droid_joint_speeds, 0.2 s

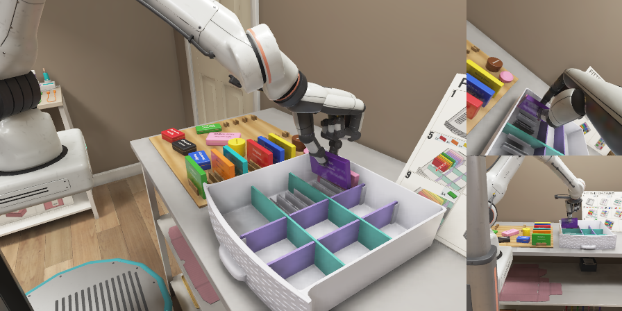R joints 47 34 92 59 41 -113, 650 -417 109, 23 -6 -97, 97 3 23, 0, tips 22 52 176, 22 82 178, 9 64 89, -14 61 79, -31 59 72. Torso joints 482. Base. Camera 214 -832 406, 40 80 -45, 88 -47 -5

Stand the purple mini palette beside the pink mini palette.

[-0.01, 0.07, 0.02, 0.13, -0.04, -0.13, 1.00, 0.000, 0.000, 0.000, 0.000, 0.000, 0.000, 0.000, 0.000, 0.000, 0.000, 0.000, 0.000, 0.000, 0.000, 0.000, 0.000, 0.000, 0.000, 0.00]
